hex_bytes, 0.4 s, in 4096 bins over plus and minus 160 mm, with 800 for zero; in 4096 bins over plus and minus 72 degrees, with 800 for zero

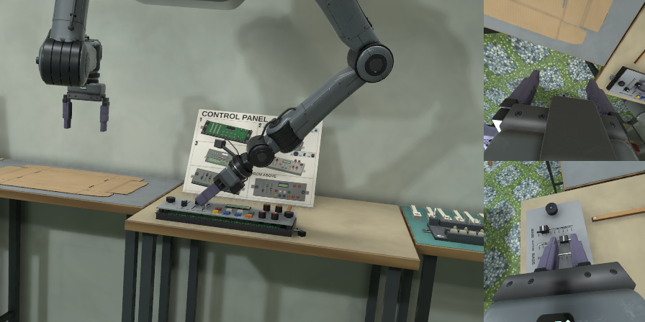R -79 350 1443, -69 71 14, 19 0 98, 26. L -432 186 1533, 0 100 0, 100 0 -7, 94. Base. Camera 401, 1 16 99, 100 -8 0

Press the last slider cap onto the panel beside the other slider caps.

86B7CE62A8087F7807C4C800800800800800800000800800800
